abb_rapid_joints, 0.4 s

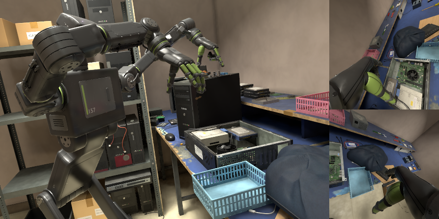R joints 113 16 -85 96 -103 92 -100, 485 14 385, 0 0 -100, 100 0 0, 96, tips 15 -12 123, 21 106 124, 4 106 125, -13 107 122, -28 104 102. L joints -2 115 26 105 105 -71 26, 432 387 438, 0 0 -100, -100 0 0, 72, tips 15 12 123, 15 -106 124, 6 -43 74, -10 -40 66, -21 -39 60. Torso joints 404. Camera 819 -624 469, -54 82 -19, 84 52 -13
T_ROB_R: MoveAbsJ [112.9,16.0,-85.5,96.4,-103.4,92.0,-100.4], vmax, fine, tool0;
T_ROB_R: g_MoveTo 96.0;
T_ROB_R: Set_thumb [14.9,-12.0,123.1];
T_ROB_R: Set_index [21.1,105.6,124.2];
T_ROB_R: Set_middle [3.9,106.3,125.3];
T_ROB_R: Set_ring [-12.6,106.7,121.6];
T_ROB_R: Set_little [-28.2,104.3,102.2];
T_ROB_L: MoveAbsJ [-2.4,114.8,26.4,104.6,105.3,-70.7,25.8], vmax, fine, tool0;
T_ROB_L: g_MoveTo 71.8;
T_ROB_L: Set_thumb [15.1,12.3,123.0];
T_ROB_L: Set_index [15.4,-105.5,123.8];
T_ROB_L: Set_middle [6.2,-43.4,74.3];
T_ROB_L: Set_ring [-9.7,-40.1,66.3];
T_ROB_L: Set_little [-21.4,-39.0,59.8];
Set_torso [403.5];

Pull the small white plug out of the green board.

T_ROB_R: MoveAbsJ [112.7,15.9,-85.7,96.7,-103.6,91.8,-100.0], vmax, fine, tool0;
T_ROB_L: MoveAbsJ [-2.2,114.6,26.0,105.1,104.9,-70.5,26.1], vmax, fine, tool0;
T_ROB_L: g_MoveTo 71.4;
T_ROB_L: Set_thumb [15.0,12.0,123.1];
T_ROB_L: Set_index [15.6,-105.6,124.2];
T_ROB_L: Set_middle [6.3,-43.4,74.1];
T_ROB_L: Set_ring [-9.8,-40.3,66.5];
T_ROB_L: Set_little [-20.6,-38.9,59.8];
Set_torso [443.7];
